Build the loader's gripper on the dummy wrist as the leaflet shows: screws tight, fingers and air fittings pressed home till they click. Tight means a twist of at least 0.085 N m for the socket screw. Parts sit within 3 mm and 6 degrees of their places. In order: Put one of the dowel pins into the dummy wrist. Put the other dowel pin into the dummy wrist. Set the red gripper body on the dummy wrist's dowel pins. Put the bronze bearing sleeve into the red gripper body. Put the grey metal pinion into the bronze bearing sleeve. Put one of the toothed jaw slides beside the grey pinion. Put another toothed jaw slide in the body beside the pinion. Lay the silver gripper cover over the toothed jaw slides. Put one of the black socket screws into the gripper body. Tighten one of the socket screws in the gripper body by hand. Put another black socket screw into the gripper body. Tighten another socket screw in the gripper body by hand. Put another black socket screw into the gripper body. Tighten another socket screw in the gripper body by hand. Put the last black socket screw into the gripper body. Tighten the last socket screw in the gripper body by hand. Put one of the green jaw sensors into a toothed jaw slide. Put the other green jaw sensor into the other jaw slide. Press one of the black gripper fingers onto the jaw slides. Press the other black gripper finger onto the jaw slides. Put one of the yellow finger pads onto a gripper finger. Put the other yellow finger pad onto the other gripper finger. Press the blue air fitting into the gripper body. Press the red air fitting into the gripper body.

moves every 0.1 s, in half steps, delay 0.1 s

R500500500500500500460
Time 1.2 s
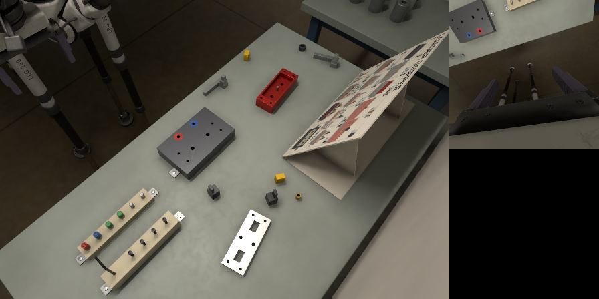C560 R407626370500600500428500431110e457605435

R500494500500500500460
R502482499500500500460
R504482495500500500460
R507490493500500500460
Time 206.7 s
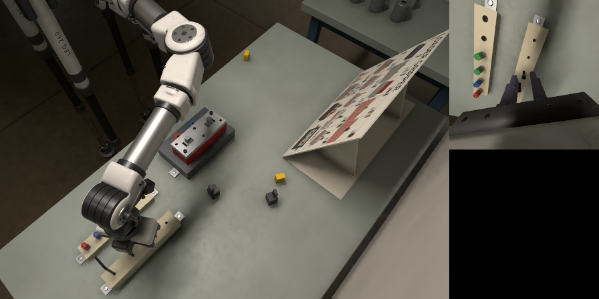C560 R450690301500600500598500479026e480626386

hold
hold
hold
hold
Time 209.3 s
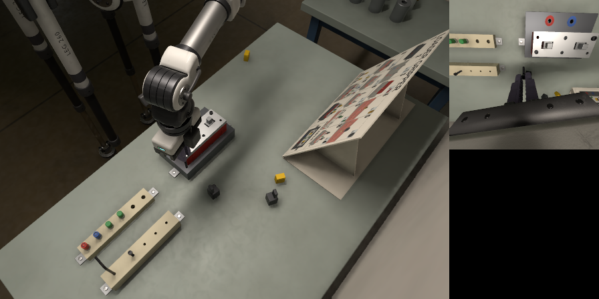C560 R477667349500600499536501593008e505603435

R544486579500432500500e520514586
R544488579500434500500e513508586
R545486578500434500500
R543486577503434501500e500496584
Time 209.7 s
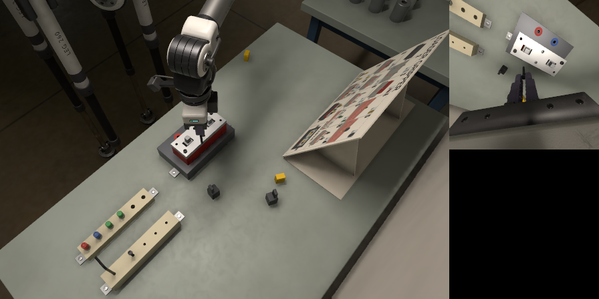C560 R486664365500600499490501600008e508603453

R539486570503438501500e502514576
R536490562501446502500e499512567
R529492550500456500500e492498556
R522494540500466500500
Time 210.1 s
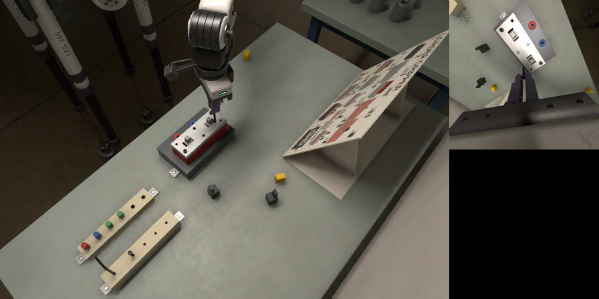C560 R492662376500600499456501590008e508605464

R513504525502478499500
R509514515500488500500
R503524505
R501526502500498500500
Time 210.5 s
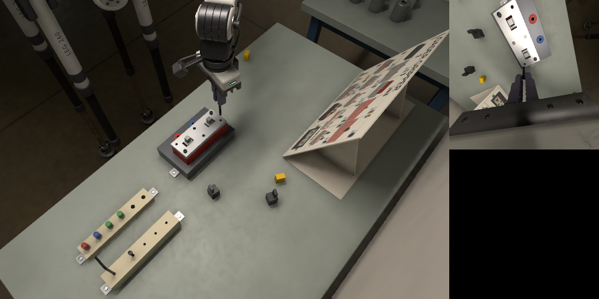C560 R495663381500600499444501583008e507604471

hold
R500506500
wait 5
R500502500
R498506501501500502500
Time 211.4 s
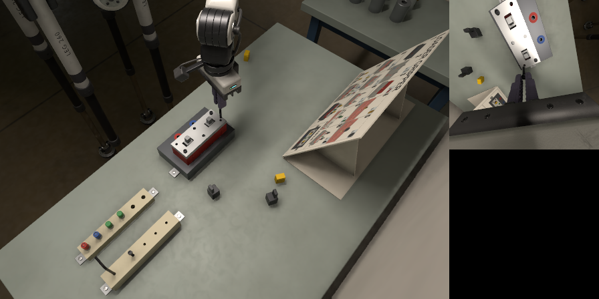C560 R495666381500600499443501582008e507605471

R498512501
R498512501
R498512501
R498512501
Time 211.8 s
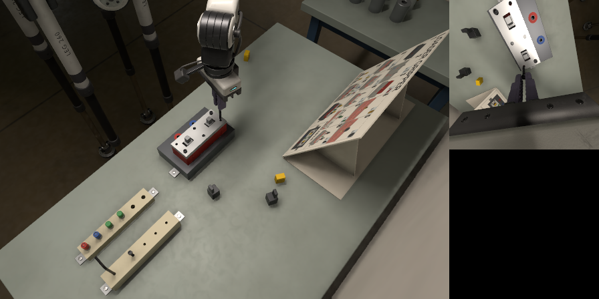C560 R495668381499600500443500582008e507606471

R501514502
R500512500
R500512500
R500512500
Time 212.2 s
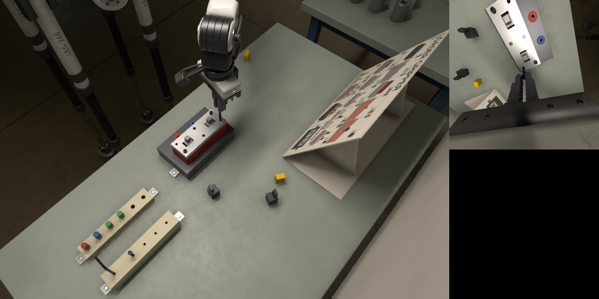C560 R495670382499600500443500582008e508607471

R500512500
R500512500
R500512500
R500512500
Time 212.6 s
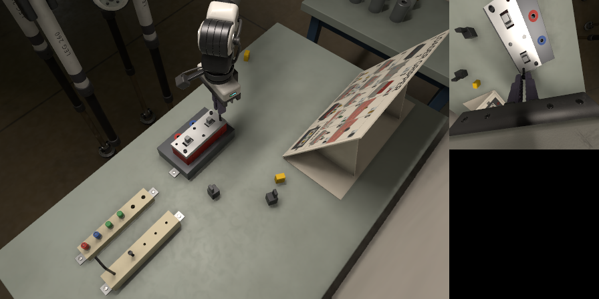C560 R495673382499600500443500582008e508609471

R500512500
R500512500
R499512498
R499512498
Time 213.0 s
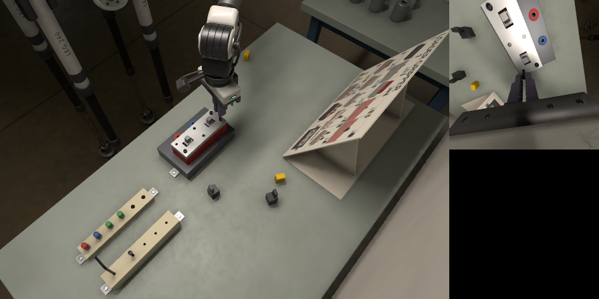C560 R495675382499600500443500582008e508609471

R499512498
R500512500
R498512501
R498514501
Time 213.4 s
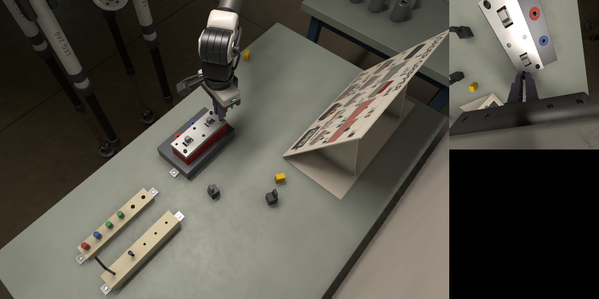C560 R495678381500600500443500582008e509610470

R499514498
R499514498
R499512498
R500512500
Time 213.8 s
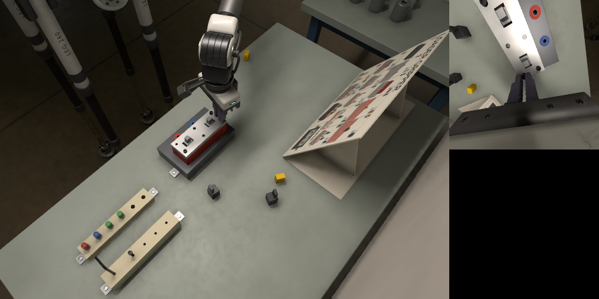C560 R495681381500600500443500582008e509612470

R500512500
R497512499
R500500500
hold
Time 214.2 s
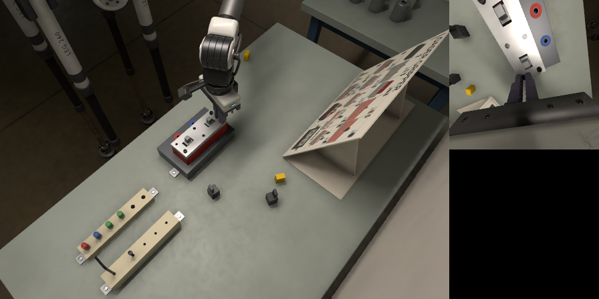C560 R495682381500600500443500582008e509612470

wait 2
R497500499
hold
R497500499500504500500
R497500499500526500500
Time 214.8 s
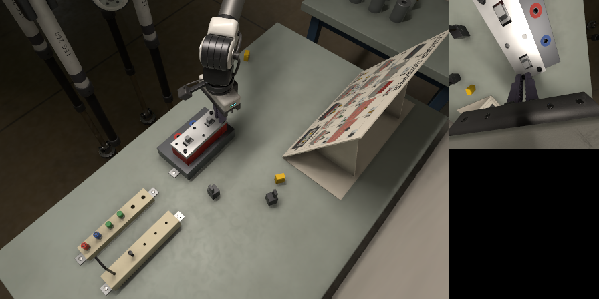C560 R495682381500600500443500582008e509612470

R497500499500552500500
R497500499500580500500
R497500499500602500500
R497500499500614500500
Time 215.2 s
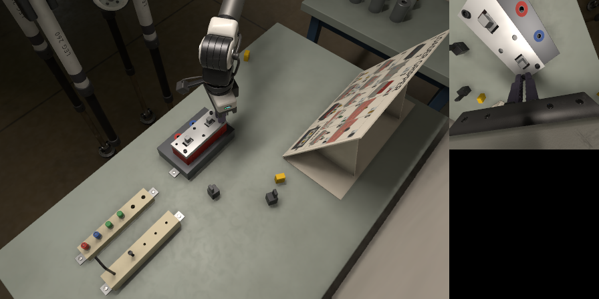C560 R495682381500600500472500596008e509613470

R496500500501616502500e506526501
R496500500501616502500
R496500500501616502500
R497500502501616502500
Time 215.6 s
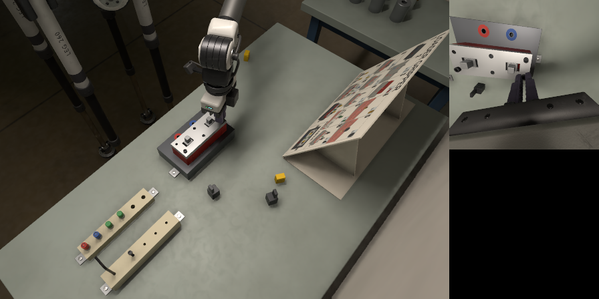C560 R495682381501600500548500588008e510618470

R497500502501616502500
R497500502501616502500
R497500502501616502500e503524501
R497500502501616502500
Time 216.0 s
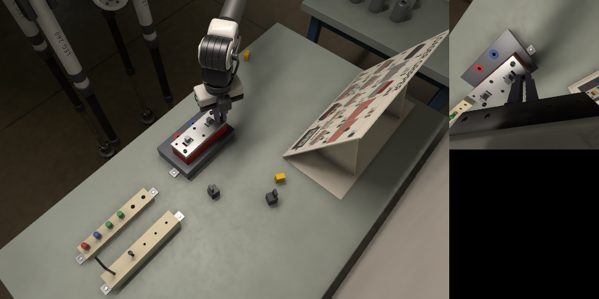C560 R495682381500600499598500517008e511622470

R497500502501616502500
R498500501501616502500
R498500501501616502500
R498500501500616500500
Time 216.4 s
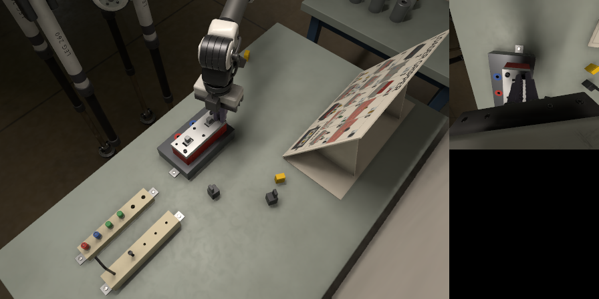C560 R495682381500600499587500450008e511624470

R498500501500614500500
R498500501500614500500
R498500501500614500500
R500502500500616500500e502520499
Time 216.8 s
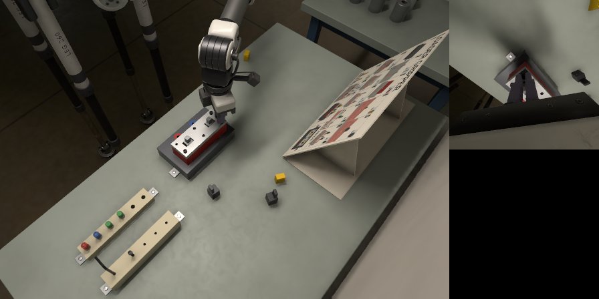C560 R495682381500600499524499403008e511626470

R500502500500616500500
R500502500500614500500
R499502498500614500500
R499502498500614500500
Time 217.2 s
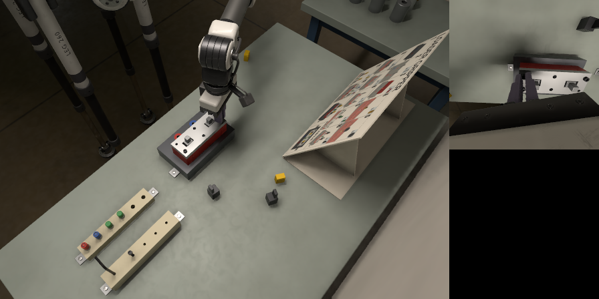C560 R495682381500600499447499415008e511629470

R499502498500612500500
R499502498500596500500
R499502498500572500500e501514497
R499502498500540500500
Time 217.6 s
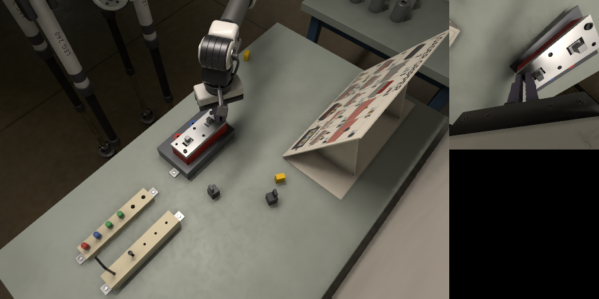C560 R495682382500600500404500474008e512630470

R499502498500516500500
hold
hold
R500500500500500500500
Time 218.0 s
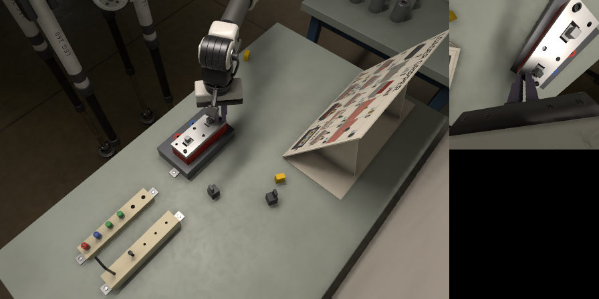C560 R495682382500600500400500492008e512632470

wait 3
R500500500500500500510
R500500500500500500507
hold
hold
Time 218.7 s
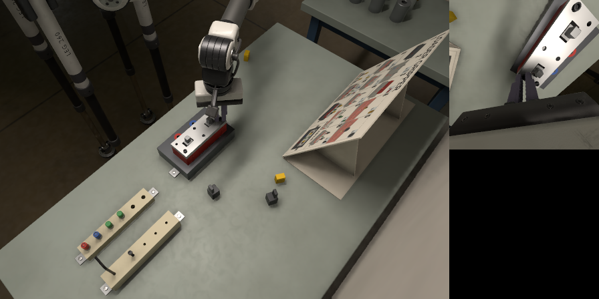C560 R495682382500600500400500492008e512631470

hold
hold
R500500500500498500500
R500500500500478500500
R499502498500454500500
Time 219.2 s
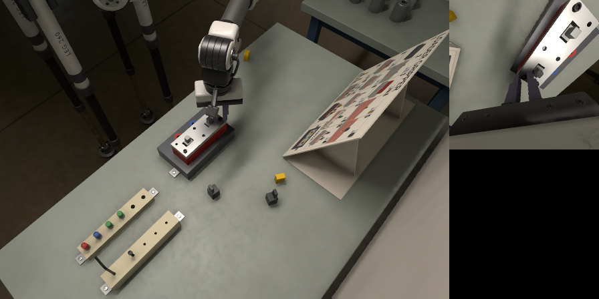C560 R495682382500600500400500491015e512631470

R499502498500424500500
R500500500500402500500
R501500502500390500500
R501500502500386500500
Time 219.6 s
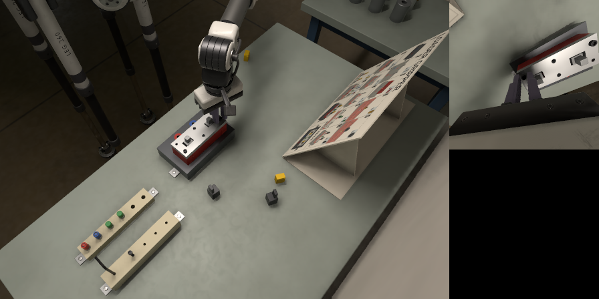C560 R495682381500600500420500439015e512630470

R500502500500384500500
R499500498500384500500e500496500
R500500500500386500500
R500500500500386500500
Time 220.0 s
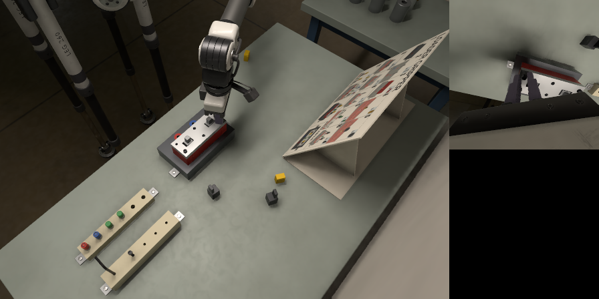C560 R495683381500600500498500400015e511628470

R500500500500386500500
R500500500500384500500
R500500500500384500500
R500500500500384500500e499492503
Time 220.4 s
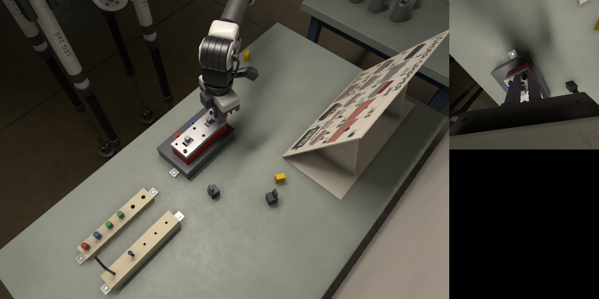C560 R495683381500600500563500422015e511626470

R500500500500386500500
R500502500500386500500
R500502500502386499500
R500500500500386500500
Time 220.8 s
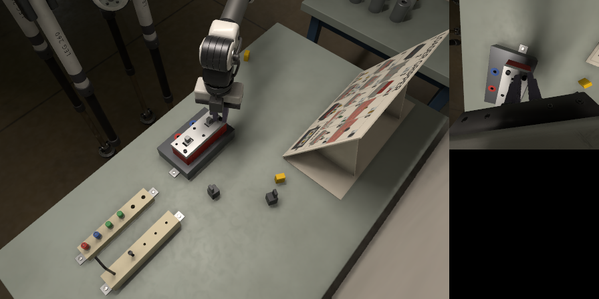C560 R495683381499600500600500491015e511624470

R500500500499386498500e498490501
R501500502500384500500
R500500500500384500500
R500500500500384500500
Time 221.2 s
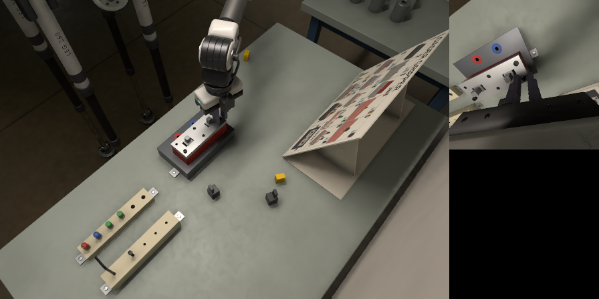C560 R495683382500600500569501572015e511621471

R500500500502386499500
R500500500500386500500
R500500500500386500500
R500500500500386500500e497486499
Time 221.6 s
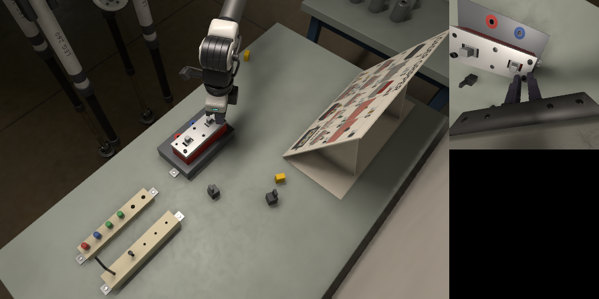C560 R495683381500600499507501600015e510618470

R500500500500400500500
R500502500500422500486
R500500500500454500500
R500500500500480500500
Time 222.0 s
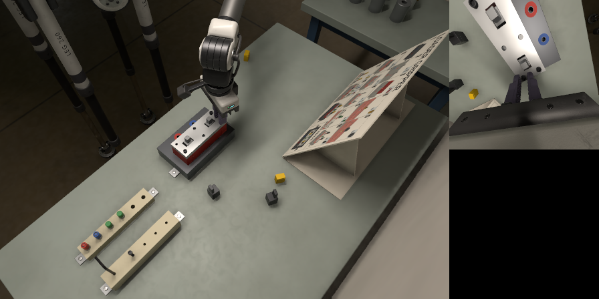C560 R495683382500600500446500584015e510615470

hold
hold
hold
R498500501500502500500
R498500501502520499500
